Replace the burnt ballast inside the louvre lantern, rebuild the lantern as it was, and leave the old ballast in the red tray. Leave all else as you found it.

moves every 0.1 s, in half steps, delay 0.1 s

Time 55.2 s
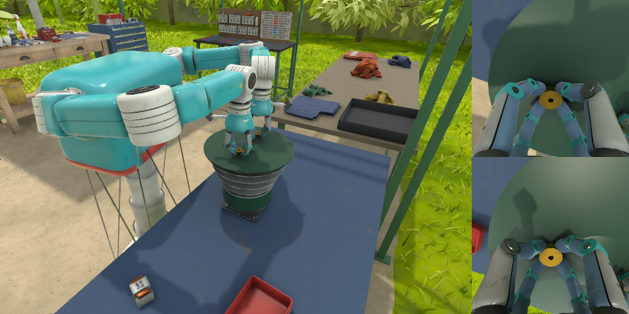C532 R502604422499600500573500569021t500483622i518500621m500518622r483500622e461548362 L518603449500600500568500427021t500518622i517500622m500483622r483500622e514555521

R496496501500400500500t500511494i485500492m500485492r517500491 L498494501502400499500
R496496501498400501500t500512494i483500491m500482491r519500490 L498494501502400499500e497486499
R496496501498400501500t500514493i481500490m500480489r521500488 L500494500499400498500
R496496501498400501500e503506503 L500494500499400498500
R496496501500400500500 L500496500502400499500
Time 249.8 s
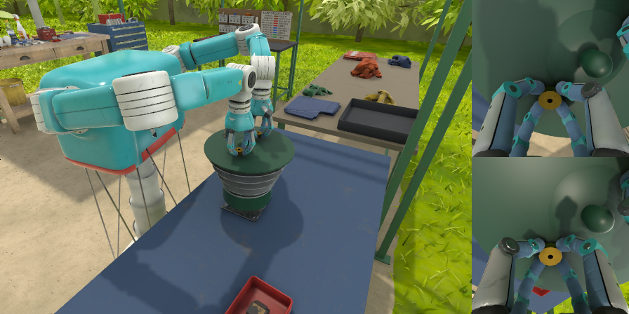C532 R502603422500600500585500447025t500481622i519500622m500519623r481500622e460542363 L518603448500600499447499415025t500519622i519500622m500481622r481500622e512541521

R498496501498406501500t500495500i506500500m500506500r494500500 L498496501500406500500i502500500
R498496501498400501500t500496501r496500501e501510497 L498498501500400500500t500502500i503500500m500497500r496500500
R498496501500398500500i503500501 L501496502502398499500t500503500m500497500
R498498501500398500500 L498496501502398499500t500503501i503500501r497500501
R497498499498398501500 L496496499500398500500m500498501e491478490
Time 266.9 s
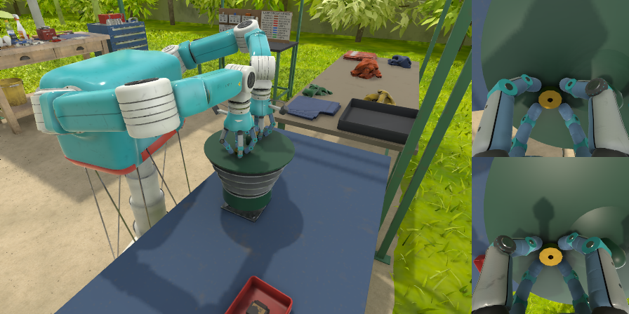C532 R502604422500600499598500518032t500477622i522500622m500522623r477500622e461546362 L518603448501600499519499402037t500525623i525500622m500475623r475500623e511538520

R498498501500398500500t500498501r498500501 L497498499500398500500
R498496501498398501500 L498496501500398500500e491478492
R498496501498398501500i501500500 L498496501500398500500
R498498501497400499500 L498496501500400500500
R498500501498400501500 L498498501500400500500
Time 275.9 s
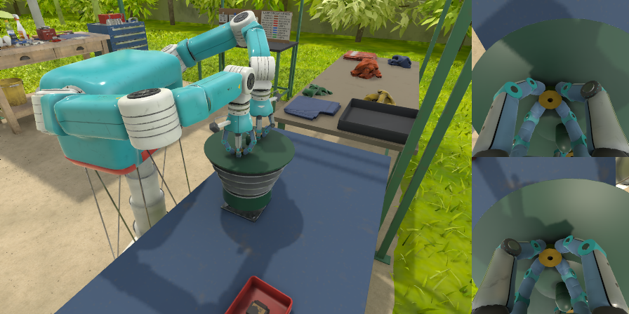C532 R502604422501600500514500599020t500483622i517500622m500517622r483500622e461550361 L518603448501600500599499486022t500518622i518500622m500482622r483500622e508532518

R498496501500602500500 L498496501498602501500m500517491r518500490e506514506
R498496501500602500500 L498496501498602501500i481500490
R498494501501602497500e499486504 L498496501500602500500t500489495
R498494501501602497500 L498496501500602500500r519500490
R498496501502602499500e496482501 L498496501500602500500
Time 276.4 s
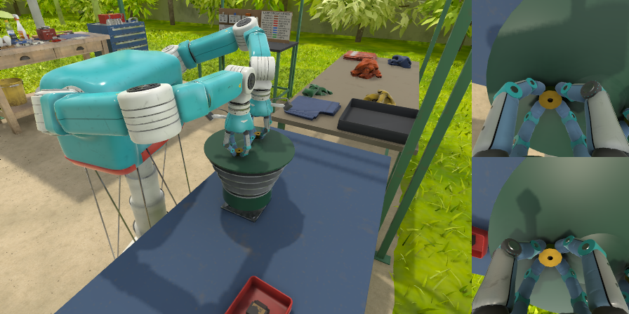C532 R502604422500600499589500546020t500483622i517500622m500517622r483500622e461547362 L518603448500600500546500411022t500518622i518500622m500482622r483500622e510536520

R498496501502602499500 L498496501500602500500
R498494501502602499500 L498496501500602500500
R498494501502600499500 L498496501498600501500
R498496501502594499500 L498496501498594501500
R498494501500560500500e496486501 L498496501500560500500
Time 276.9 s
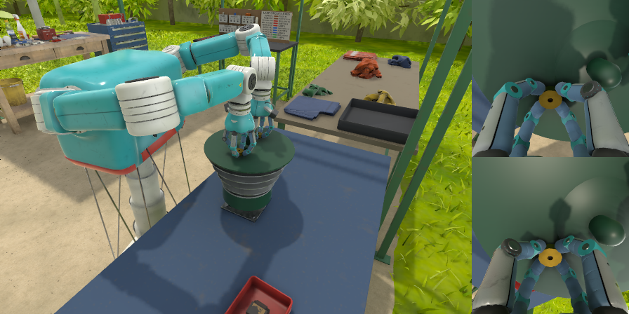C532 R502604422499600500589501455020t500483622i517500622m500517622r483500622e461544363 L518603449500600499455499411022t500518622i518500622m500482622r483500622e512541521

R498494501500522500500
hold
L497496499500500500500
hold
Lt500488494i480500489m500519490r520500489
Lt500487493i479500488m500520489r522500488
R496494501
R496492501
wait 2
R498494501499496498500t500507496i490500495m500489495r511500495 L498496501500496500500t500494497i489500495m500511495r512500495
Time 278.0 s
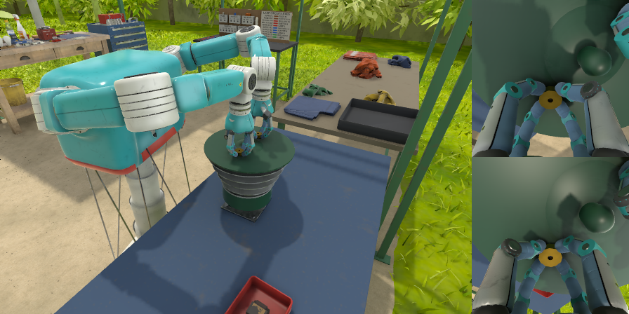C532 R502604422499600500580501439020t500483622i517500622m500517622r483500622e461543363 L518603448500600500439499420022t500518622i517500622m500483622r483500622e512543521

R498494501499490498500t500499500i499500500m500499500r501500500 L498496501500490500500t500500501i499500500m500501500r501500500
R498492501500484500500t500499500i501500500m500501500r499500500 L497496499500482500500t500501500i501500500m500499500r499500500
R498494501500472500500t500498500i502500500m500503500r498500500 L497496499500472500500t500502500i502500500m500498500r498500500
R498496501498442501500t500497499i503500499m500503499r497500499 L498498501499442498500t500503499i503500499m500497499r497500499e496486499
R496498501498414501500t500494500i506500500m500505500r495500500 L498498501499414498500t500503499i503500499m500497499r497500499
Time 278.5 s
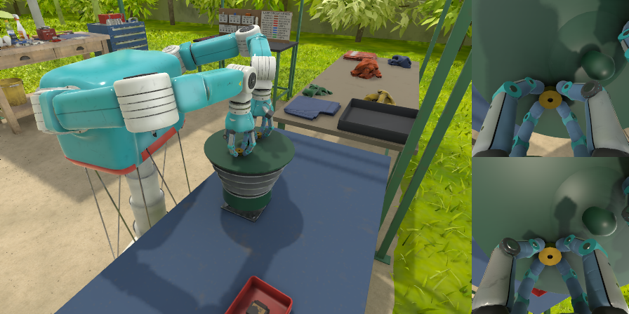C532 R502604422500600500587500451025t500481623i519500622m500520623r480500622e461543363 L518603448500600499451499413027t500520623i520500623m500480623r480500623e512542521

R496498501498402501500m500505500r494500500 L498496501500402500500t500502500i503500500r497500500
R498498501498400501500t500496501i504500501m500504501r496500501 L498496501500398500500t500503501i503500501m500497501r496500501
R498498501498400501500i503500501e501510497 L498498501500398500500i503500501m500497501
R498498501500400500500 L496498501500400500500t500502501
R498498501498398501500 L496498501502400499500i502500501m500498501e491478492
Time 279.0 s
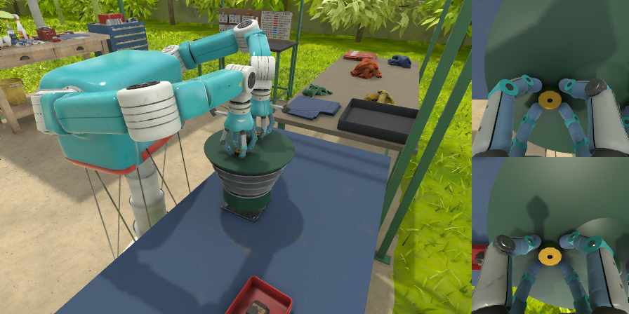C532 R502603422500600499593500536037t500475623i525500623m500525623r474500623e461547362 L519603448500600499537499407035t500524623i524500623m500476622r476500623e511538520

R497498499498398501500 L498496501502400499500t500501500r499500500
R498496501498398501500 L499496498500398500500t500501500
R498498501498400501500e499506496 L498498501500398500500
R498498501500400500500 L498498501500400500500
R498496501500398500500 L498496501499400498500
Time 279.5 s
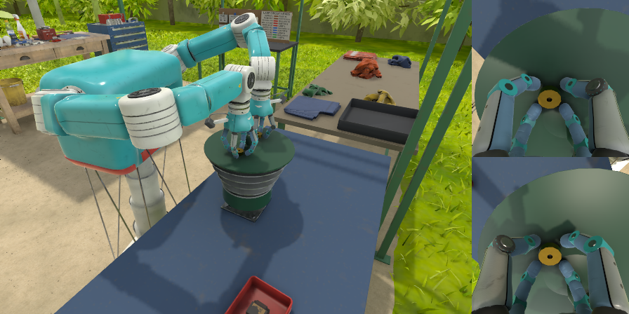C532 R502604422501600499524501597037t500474623i526500623m500525623r474500623e462549362 L518603448500600500597500477038t500526623i526500623m500474623r474500623e508533518

R498496501497398499500 L498496501502398499500
R498498501497398499500 L498496501500398500500e485474488
R498498501498398501500 L498496501500398500500
R498498501498398501500 L496496501500398500500
R498498501498400501500e499504498 L498498501500400500500
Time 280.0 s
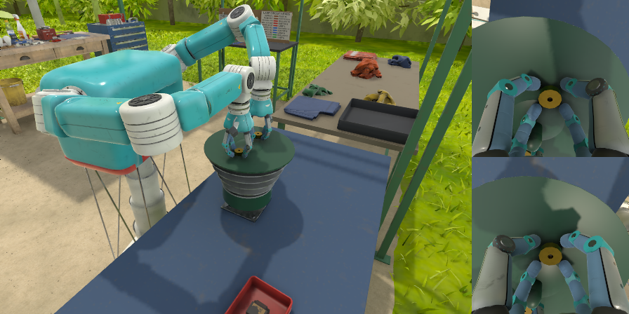C532 R502604422501600500434501575037t500474623i526500623m500525623r474500623e462553361 L518603448500600500575499566038t500526623i526500623m500474623r474500623e505527516

R498498501500408500500 L498498501500408500500
R498496501500442500500 L498496501500442500500
R498496501500478500500 L498496501502478499500
hold
R498498501
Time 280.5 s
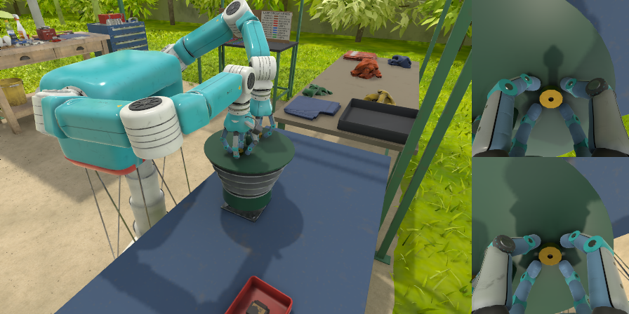C532 R502604422501600501402501520037t500474623i526500623m500525623r474500623e462554361 L518603448500600501520499598038t500526623i526500623m500474623r474500623e503523514

hold
hold
R498498501
R498500501
hold
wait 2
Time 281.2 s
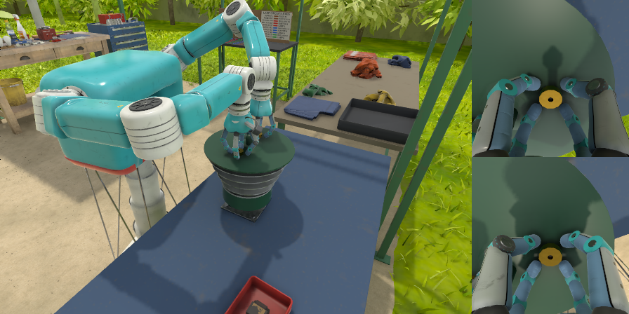C532 R502604422501600501402501521037t500474623i526500623m500525623r474500623e462554361 L518603448500600501520499598038t500526623i526500623m500474623r474500623e502523514

R498496501500504500500t500505500i495500500m500495500r504500500 L498498501498504501500t500495500i494500500m500505500r505500500
R498496501500506500500 L498498501498508501500
R498496501500508500500t500505500i495500500m500495500r505500500 L498496501500510500500t500495500i494500500m500505500r505500500
R498496501500510500500t500504500i495500500m500495500r505500500 L498496501502510499500i498500500
R498498501499514498500t500501500i498500500m500499500r503500500 L497498499500512500500t500495498i492500497m500507497r507500497
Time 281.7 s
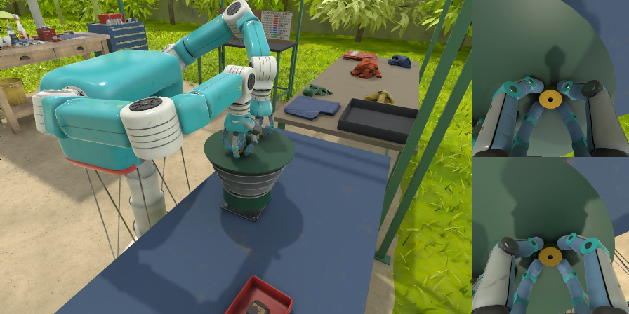C532 R502604422501600501403500525027t500480623i521500623m500521623r478500623e462554361 L518603448500600501526499597028t500520623i520500624m500479623r479500623e503523514

R498498501499524498500t500505498i493500497m500493497r507500497 L498498501500522500500t500498500i498500500m500503500r503500500
R498498501500554500500t500510495i485500492m500485492r514500493 L498496501499554498500t500494498i492500497m500507497r507500497
R498498501502584499500t500515493i479500489m500479489r519500490e497488499 L498496501499584498500t500489495i483500492m500515493r516500493
R498496501502598499500t500511495i485500493m500485493r514500493 L498498501500598500500t500483491i476500486m500522487r523500487
R498496501502600499500t500509495i486500493 L498496501500600500500
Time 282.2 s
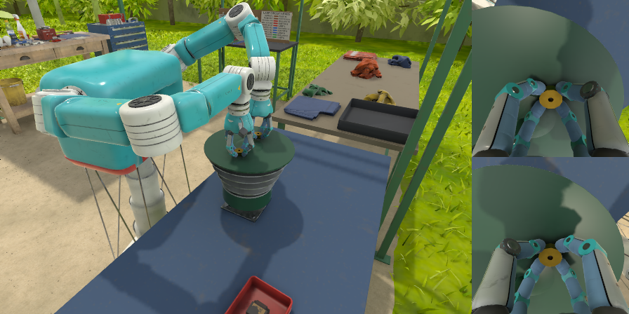C532 R502604422502600501427501568021t500483622i517500622m500517622r483500622e462553361 L518603448501600501568499573022t500518623i517500623m500483622r482500622e505526515

R498496501502602499500m500486493 L500496500500602500500t500485492
R498496501502602499500r513500494 L500496500500602500500r521500488
R498496501502600499500e499484504 L500496500498600501500
R498496501502600499500 L500496500498600501500
R498496501500602500500 L500496500500602500500
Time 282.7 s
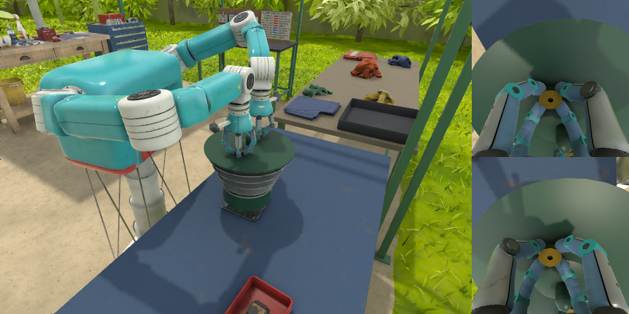C532 R502604422502600500514500599021t500482622i517500622m500517622r482500622e461550361 L518603449501600500599499486021t500518622i517500623m500484622r483500622e508532518

R498496501503602501500 L499496498500602500500
R498496501502600499500 L499496498500600500500e506512504
R498496501502602499500 L497496499498602501500
R498496501502600499500e496482501 L497496499498600501500
R498494501502600499500 L497496499500600500500
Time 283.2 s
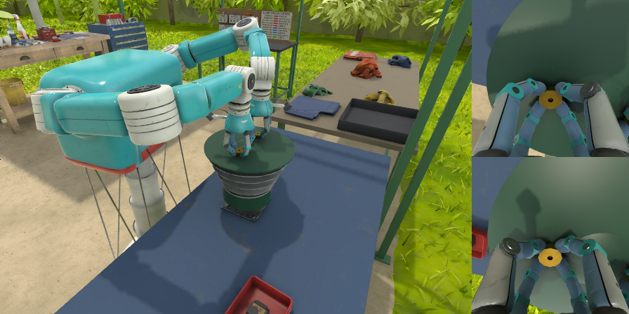C532 R502604422500600499589500545021t500482622i517500622m500517622r482500622e461548362 L518603449500600499546499411021t500518622i517500623m500483622r483500622e510537520

R496494501502602499500 L497496499500602500500
R496496501502602499500 L497496499500602500500
R496496501500600500500 L497496499498600501500
R498494501500594500500t500510495i486500493m499484492r514500493e497484503 L497496499498594501500
R496494501502560499500t500512494i483500491m499482490r517500491 L497496499500560500500
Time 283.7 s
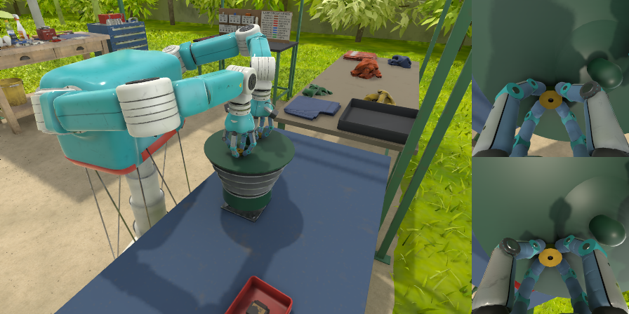C532 R502604422499600499589500454021t500483622i517500622m500517622r482500622e461545363 L519603449500600499455499411021t500518622i517500622m500483622r483500622e512542521

Rt500510495i486500493m499485492r514500493 L497496499500522500500
Rm499484492 Lt500488494i481500490m500517491r518500491
Rt500511494i483500491m499482490r516500491 Lt500486493i479500488m500519489r520500489
Rt500509496i486500494m499485493r513500494 Lt500489495i483500491m500516492r516500492
R496494501500496500500t500503499i495500498m500495498r505500498 L496496499500494500500t500496498i494500497m500506497r506500497
R496494501500490500500t500499500i501500500m500501500r499500500 L496496499500488500500t500501500i501500500m500499500r499500500
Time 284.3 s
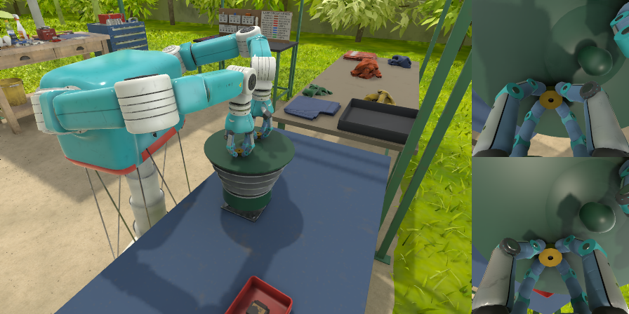C532 R502604422499600500579501439021t500483622i517500622m500517622r483500622e461543363 L519603449500600499439499421021t500518622i517500622m500483622r482500622e512543521

R496496501500482500500t500498500i502500500m500502500r498500500 L497496499500482500500t500502500i502500500m500498500r498500500
R498496501500470500500t500497500i503500500m500503500r497500500 L497496499500472500500t500503500i503500500m500497500r497500500e497490497
R498496501498440501500t500496500i503500500m500503500r496500500 L496498499500440500500t500504500i504500500m500497500r497500500
R498498501497412499500t500497500 L496498501500410500500t500505500i506500500m500495500r495500500
R498498501497398499500t500498500i503500500m500502500 L499498503502398499500i505500500m500495500
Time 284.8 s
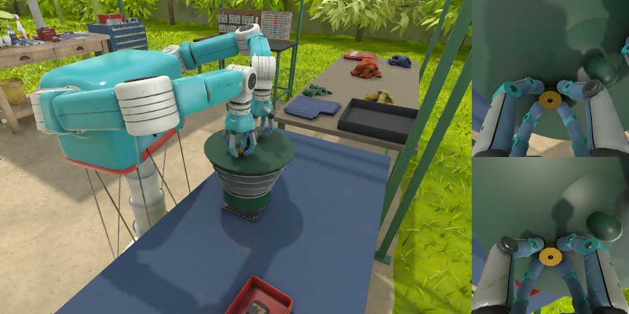C532 R502604422499600500593501463029t500479622i521500623m500521623r479500622e461544363 L518603448500600499464499407029t500521623i520500623m500479622r479500623e512541520

R497498499498396501500t500498500i503500500m500503500r498500500e502508499 L498496501502396499500i504500500
R498498501498394501500t500498500i503500500r498500500 L497496499499394498500t500502501m500498501
R498498501498394501500t500498501r498500501 L498498501499396498500
R498498501498394501500t500498501r498500501 L499498503500394500500r499500500e492478494
R498496501498394501500 L498496501500394500500
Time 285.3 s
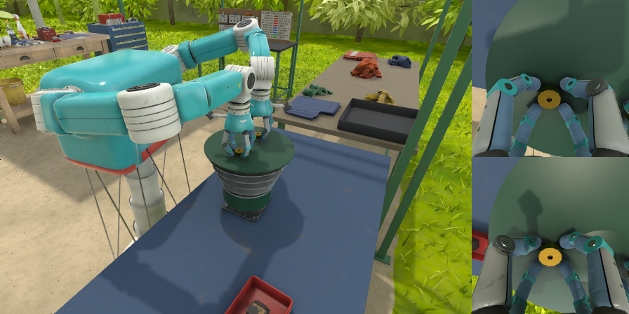C532 R502604422500600499582500557036t500475622i525500623m500525623r476500622e461548362 L518603448501600499557499418038t500526623i526500623m500474623r475500623e510537520

R498496501500396500500m500501500 L497496499500396500500
R498498501498394501500 L498498501500394500500
R498498501498394501500e499506496 L498498501500394500500
R498498501498394501500 L498496501502394499500
R498496501498394501500 L498496501502394499500
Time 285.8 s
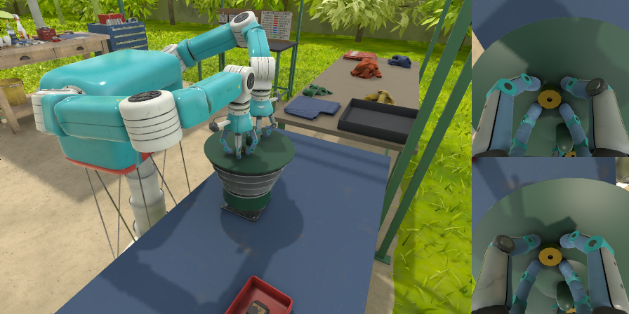C532 R502604422501600500497500600038t500474623i525500623m500526623r474500623e462551361 L518603448501600500600499503039t500526623i526500623m500474623r474500623e508532518

R498498501498394501500 L498496501500394500500e485474488
R498498501500394500500 L498498501500394500500
R496496501500402500500 L498496501500402500500
R497496499499440498500 L498496501500440500500
R498498501499478498500 L498498501500478500500
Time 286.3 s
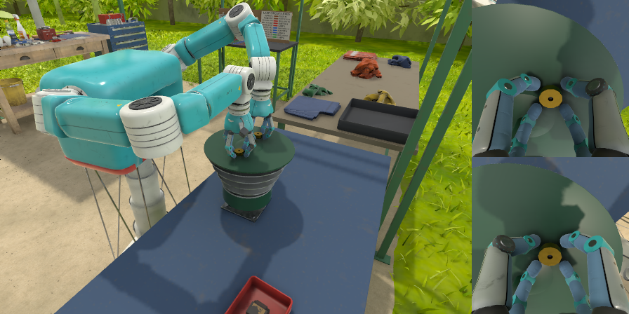C532 R502604422501600501415500553038t500474623i525500623m500526623r474500623e462554360 L518603448500600500553500585038t500526623i526500623m500475623r474500623e504525515

hold
hold
R498498501500504500500t500504500i497500500m500497500r504500500 L498498501500504500500t500495499i497500500m500504500r503500500
R500498500500508500500t500505500i496500500m500496500r505500500 L498498501500508500500t500494499i496500500m500505500r504500500
R500496500500510500500t500505500m500496500r505500500 L499496503500510500500t500495500i496500500m500505500r504500500
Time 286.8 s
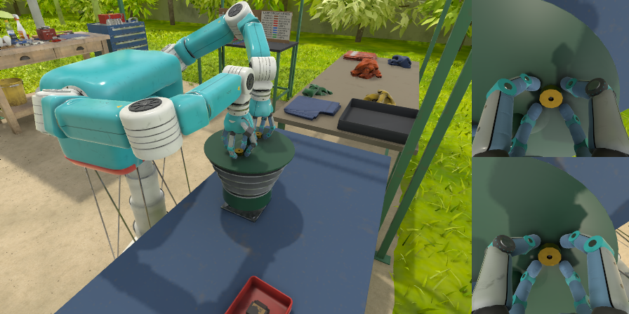C532 R502604422501600501411501545037t500475623i525500623m500525623r475500623e462554360 L518603448500600500545500589036t500525623i525500623m500476623r475500623e504525515

R498496501500510500500t500505500i496500500m500496500r505500500 L499496503499512498500t500496500i496500500m500505500r504500500
R498496501500514500500i496500500m500496500r504500500e501492504 L498496501499514498500t500497500i496500500r504500500
R498498501500524500500t500501500i500500501m500499500r501500500 L497498499500522500500t500499500i499500500r501500500
R498498501500554500500t500506497i493500497m500492497r509500496 L498498501500554500500t500494498i492500497m500509496r508500497
R496498501500586500500t500511494i485500492m500485492r516500491 L498498501500588500500t500488494i484500492m500517491r516500492
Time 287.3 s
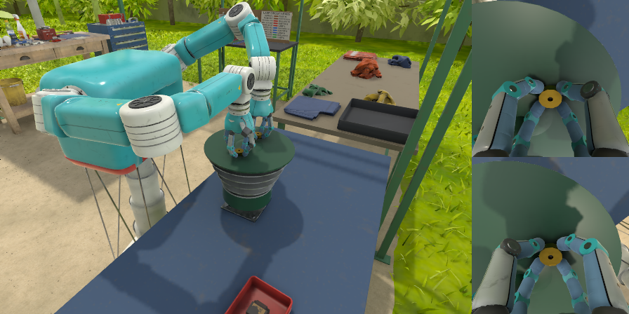C532 R502604422501600501418501558026t500481623i520500623m500520623r481500623e462553361 L518603448500600500557500582025t500519623i520500623m500481623r480500623e505526515

R496496501502602499500t500509495i488500494m500488494r513500493e498488501 L498498501500602500500t500485492i481500490m500520489r519500490
R498496501502604499500t500509495i488500494m500488494r514500493 L498496501500604500500r517500491
R498496501502606499500i488500494m500488494r514500493 L498496501500606500500t500489494i485500492m500517491r513500493
R498494501502606499500t500509496 L498496501500606500500t500490495i487500493m500515492r512500494
R498494501502606499500e499484504 L498496501500606500500
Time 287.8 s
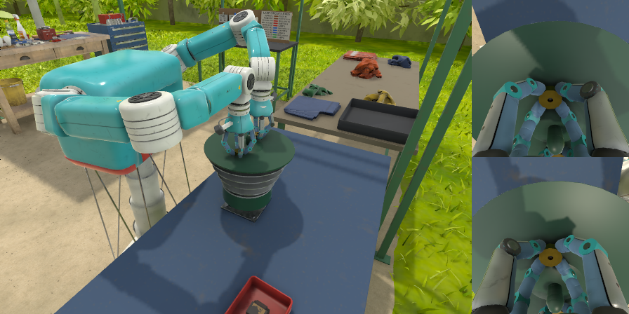C532 R502604422501600500495500600021t500483622i518500621m500518621r483500622e462551361 L518603448500600500600500505021t500518622i518500622m500483622r483500621e508532518

R498496501502606499500 L498496501498606501500t500488494i484500492m500517491r514500493
R498494501502606499500 L498496501498604501500t500489495i485500493
R498494501502606499500 L500496500500606500500i487500494m500515492r512500494e506514504
R498496501502606499500 L500496500500606500500
R498496501502604499500e499486504 L497496499499604498500t500488494i485500492m500518490r515500492
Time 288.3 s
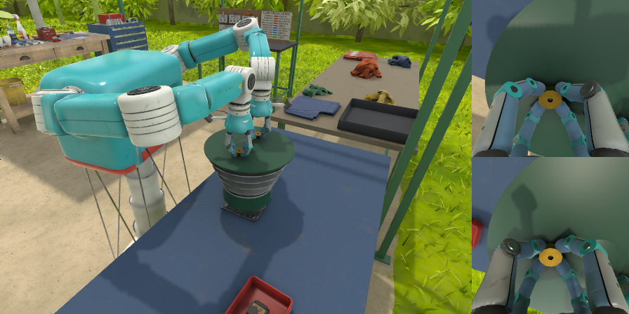C532 R502604422500600499582500558021t500483622i518500621m500518621r483500622e461548362 L518603449500600500558500418021t500518622i518500622m500483622r483500622e510537520

R498494501500606500500 L497496499498606501500t500486493i482500491m500520489r517500491
R498494501502608499500 L498496501498608501500t500485492i480500489m500522487r519500489
R498496501502606499500t500511495i485500493m500485493r516500492e496484501 L497496499500606500500
R498496501502598499500t500513493i483500491m500483491r519500490 L497496499500598500500
R498494501499562498500t500514492i481500489m500481489r520500488 L497496499500562500500
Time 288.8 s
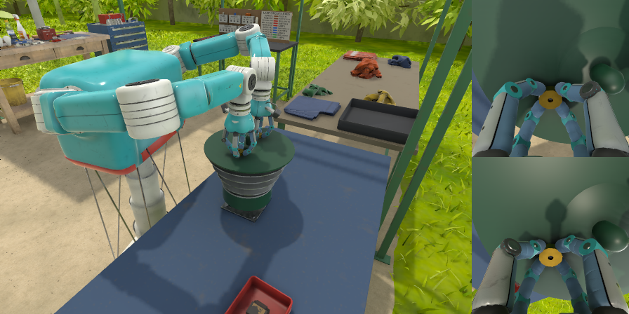C532 R502604422499600500593501464021t500483622i517500621m500518621r483500622e461545363 L518603449500600500464500407021t500517622i517500622m500483622r483500621e512542521

R498494501499522498500 L497496499500524500500
hold
R498494501500502500500
Rt500510495i486500493m500485493r516500492 Lt500488494i485500492m500517491r515500492
Rt500504499i495500498m500495498r506500498 L497494499t500496498i495500498m500506497r505500498
R498492501t500499500i501500500m500501500r499500500 Lt500501500i501500500m500499500r499500500
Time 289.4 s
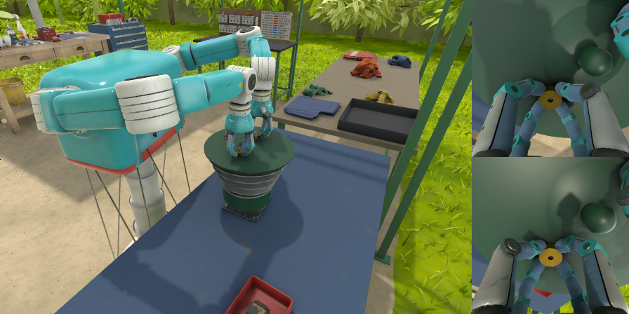C532 R502604422499600499580500440021t500483622i517500621m500518622r483500622e461543363 L518603449500600500440500420021t500518622i517500622m500483622r483500621e512543521

Rt500498500i502500500m500502500r498500500 L497494499t500502500i502500500m500498500r498500500
R498490501t500497499i503500499m500503499r497500499 L497488499t500503500i503500500m500497500r497500500
R498470501t500496500i504500500m500504500r497500500 L498468501t500504500i504500500m500497500r497500500
R495450497t500487500i513500501m500513501r487500500 L497448505t500512501i512500501m500487500r487500501
R485436488t500480501i520500502m500520502r479500501 L492432521t500520500i520500501m500479500r480500501
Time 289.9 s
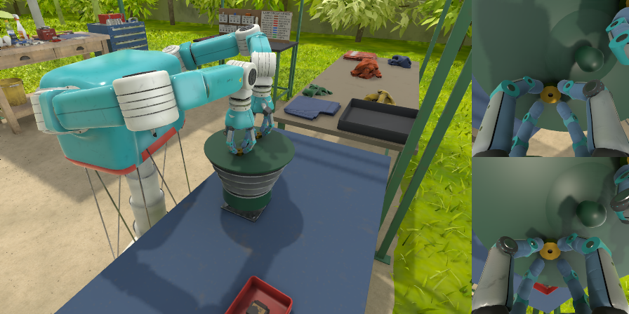C532 R502600422499600499579500439030t500478622i522500621m500522622r479500622e460542363 L519599448500600499439499421031t500523623i522500622m500478623r478500622e512542521

R473430477t500483501m500517501 L488428540t500517500m500482500e490460539
R455444458 L480446566e490464564
R441464442i505500500m500505500 L474470587i505500500r495500500
R433478432 L473482597
R431486432500500500500t500499500e429488431 L474486599
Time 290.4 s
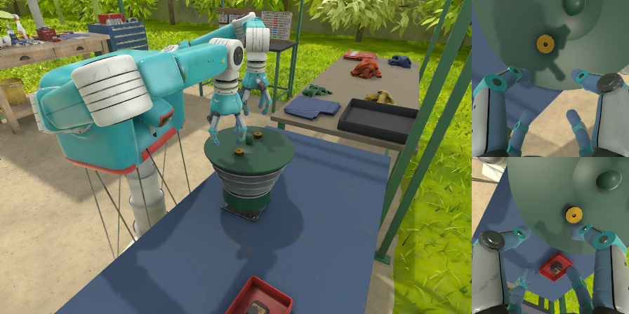C532 R491586411500600499580500439068t500459623i540500623m500541623r459500623e451535354 L514586464500600499439500421069t500541623i540500623m500459623r459500623e509533535

R431488432i501500500 L474488599i501500500
R432488434500500500500 L473490595
R434490435 L473490591
R441490442500500500500 L475490584
R452490451 L480492572
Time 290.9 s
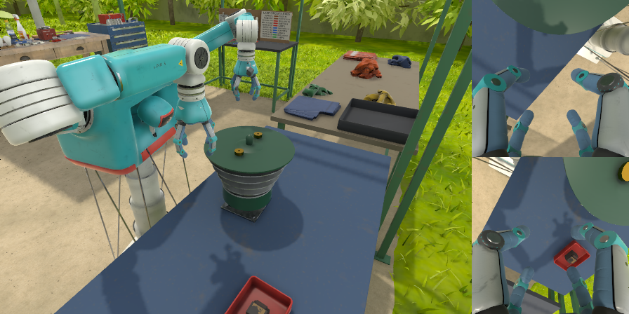C532 R473584393500600500580500439069t500458623i541500623m500541623r459500623e431533336 L507583491500600499439500421070t500542623i541500623m500458623r459500623e502532561

R465492463 L486492553
R480496479 L493494530
R494498494
hold
hold
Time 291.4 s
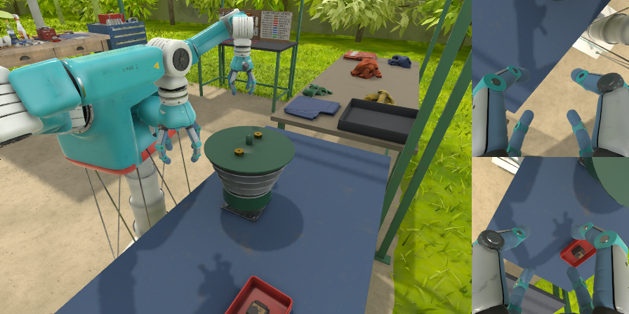C532 R467583386500600500580500439069t500458623i541500623m500541623r459500623e420534331 L505582500500600500439500421070t500542623i541500623m500458623r459500623e496533572

hold
hold
hold
hold
hold
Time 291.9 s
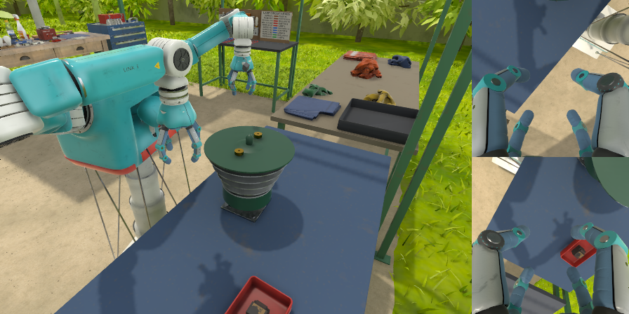C532 R467583386500600500580500439069t500458623i541500623m500541623r459500623e420534331 L505582500500600500439500421070t500542623i541500623m500458623r459500623e496533572

hold
hold
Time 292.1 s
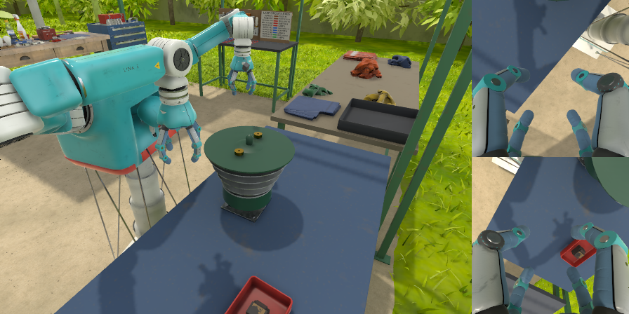C532 R467583386500600500580500439069t500458623i541500623m500541623r459500623e420534331 L505582500500600500439500421070t500542623i541500623m500458623r459500623e496533572

hold
L498498501
done
